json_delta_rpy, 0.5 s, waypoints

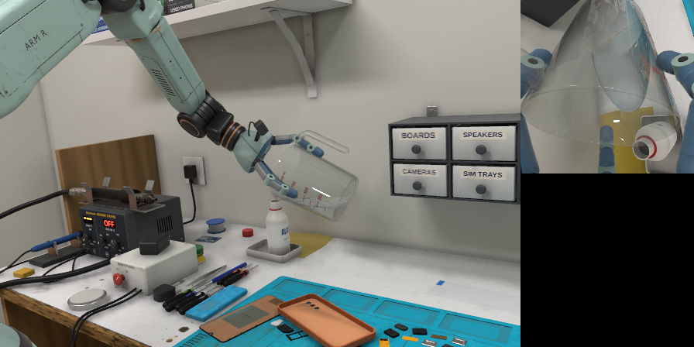R 613 -66 959, 32 -74 -58, -45 42 -79, 115, tips 0 -66 148, 53 30 147, -61 34 148. Camera -174 -573 1147, 78 60 -18, 60 -80 -9

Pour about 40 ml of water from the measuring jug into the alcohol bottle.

{"arm": {"position": {"x": -0.1, "y": 0.2, "z": 1.0}, "rotation": {"roll": -0.3, "pitch": -0.1, "yaw": 0.0}, "grip": 0.70, "thumb": {"thumb_x": 2.0, "thumb_y": 15.0, "thumb_z": 1.0}, "index": {"index_x": -22.1, "index_y": -17.3, "index_z": -2.0}, "middle": {"middle_x": 13.6, "middle_y": -8.6, "middle_z": 3.0}}}
